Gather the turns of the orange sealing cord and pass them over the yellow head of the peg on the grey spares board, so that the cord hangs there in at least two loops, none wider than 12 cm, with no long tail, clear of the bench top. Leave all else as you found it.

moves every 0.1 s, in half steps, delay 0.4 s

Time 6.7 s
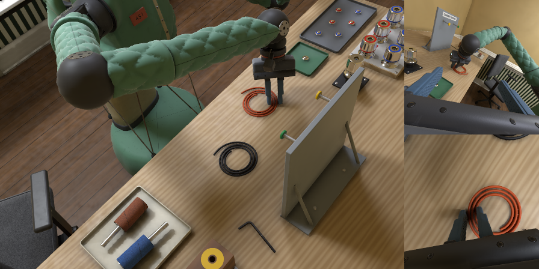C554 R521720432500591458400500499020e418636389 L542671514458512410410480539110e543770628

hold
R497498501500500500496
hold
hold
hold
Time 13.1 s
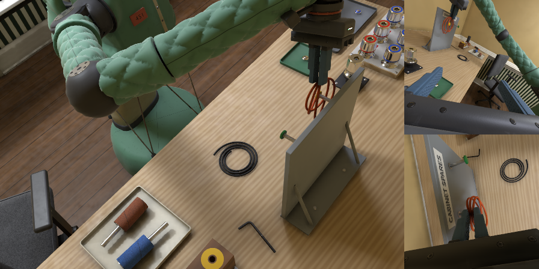C554 R537656389494590457427526563010e421642387 L542672514458512410410480539110e543770628

R499498497
hold
hold
hold
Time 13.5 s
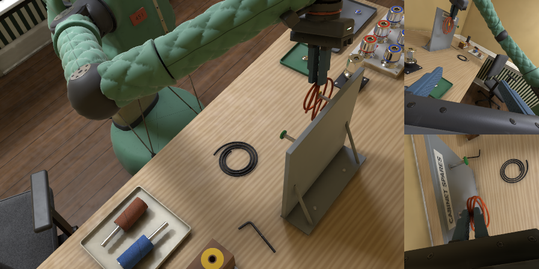C554 R537655389495590456427526563010e422643387 L542671514458512410410480539110e543770628

hold
hold
hold
R497498501500500500509
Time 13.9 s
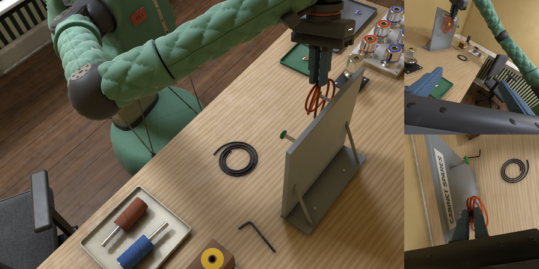C554 R537656389494590456427526563010e422643387 L542671514458512410410480539110e543770628

hold
hold
hold
R496494500
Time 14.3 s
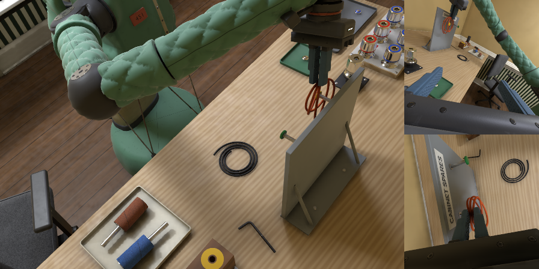C554 R537656389495590456427526563010e422643387 L542671514458512410410480539110e543770628

R494484499
R491478501
hold
hold
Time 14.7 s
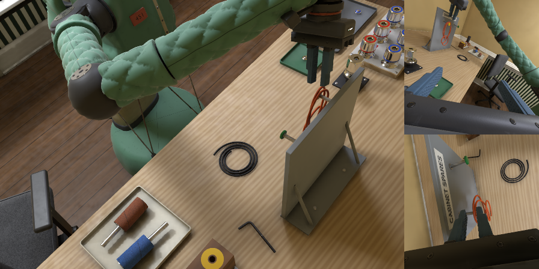C554 R537656389494590456427526563019e422643387 L542671514458512410410480539110e543770628

hold
R498498499
hold
hold
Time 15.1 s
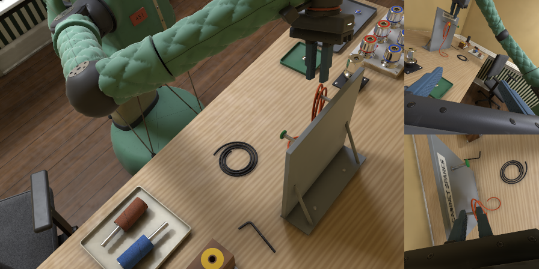C554 R536653389494590456427526563019e421641388 L542671514458512410410480539110e543770628

hold
hold
R496496500
hold
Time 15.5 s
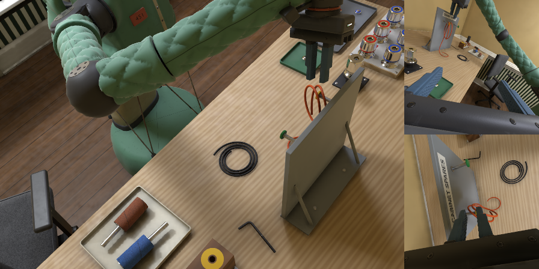C554 R537653389494590456427526563019e421641388 L542671514458512410410480539110e543770628

hold
hold
hold
hold
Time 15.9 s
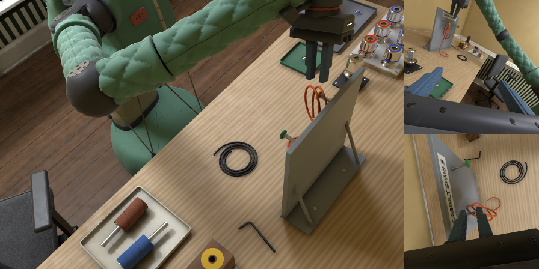C554 R536653389494590456427526563019e421641388 L542671514458512410410480539110e543770628

hold
hold
hold
hold
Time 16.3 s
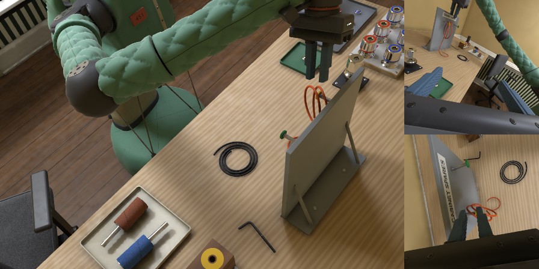C554 R536653389494590456427526563019e421641388 L542671514458512410410480539110e543770628

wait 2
R496498505500492500514e501494503
R494498508500482500500e489478504
R493496512501472503500e481472505
R491496516501468503500e480470507
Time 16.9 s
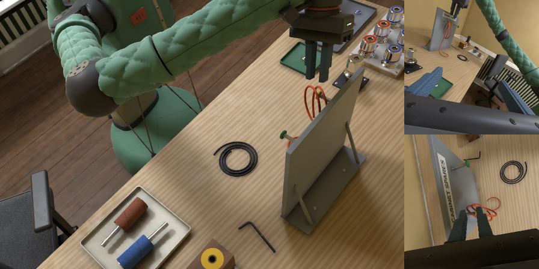C554 R536653389494590456427526563019e421641388 L542671514458512410410480539110e543770628

R493498517501466503500e478474506
R493500517501464503500e479476504
R494500515501464503500e481476505
R493500517501464503500e480474507
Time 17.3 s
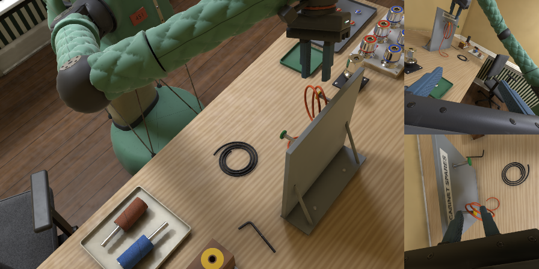C554 R536653391499590456419526553033e417636388 L542671514458512410410480539110e543770628

R493504517501464503500e482478506
R495506517503464503500e483482504
R497508512501466503500
R499512508501464503500
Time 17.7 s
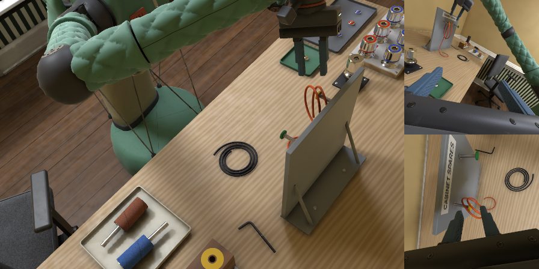C554 R535653394508590457408523531033e410629389 L542671514458512410410480539110e543770628

R498514504501466503500
R501516503501466503500e496510494
R502520501501470503500e496500498
R503520499501476503500e501506498
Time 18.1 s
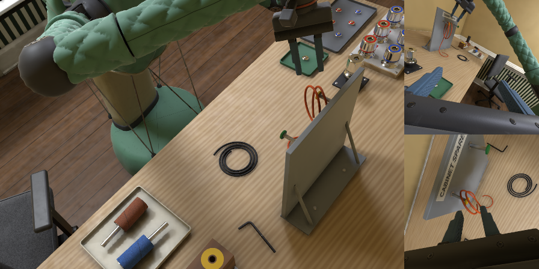C554 R535655397517590460402521507033e404625389 L542671514458512410410480539110e543770628

R504524495501486503500
R506528492500494500500
R506522492
R501516494500500500500
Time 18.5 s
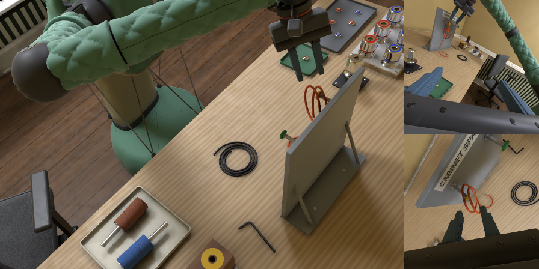C554 R535659398523591466403519483033e400626388 L542671514458512410410480539110e543770628

R500512496
R499508497
hold
hold
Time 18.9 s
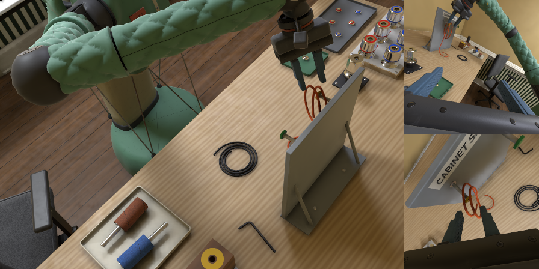C554 R537665396525591467404518477033e400628387 L542671514458512410410480539110e543770627

hold
R498496499500500500496
hold
R497498501
